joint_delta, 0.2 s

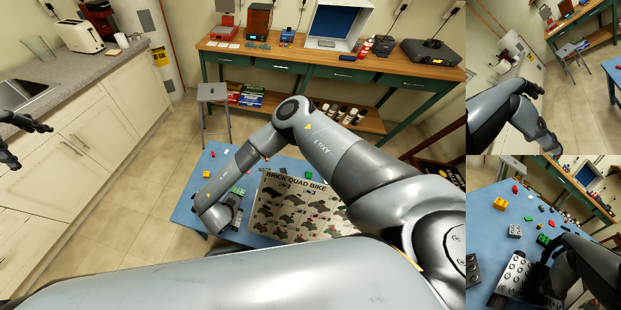R joints 82 14 -115 103 -128 83 -24, 322 -18 42, -5 2 -100, 82 -58 -5, 3, tips 17 31 108, 25 57 109, 6 45 64, -14 42 57. L joints -5 55 39 128 65 -98 12, 434 471 413, 1 0 -100, -100 0 -1, 96, tips 17 13 122, 29 -106 123, 6 -107 125, -18 -107 121. Torso joints 735. Base. Head -7 55. Camera 122 -9 720, 57 -7 -82, -13 -99 0

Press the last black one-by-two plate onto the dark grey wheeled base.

R498502499498501494495497t504510495i499491495m500500500r500500500
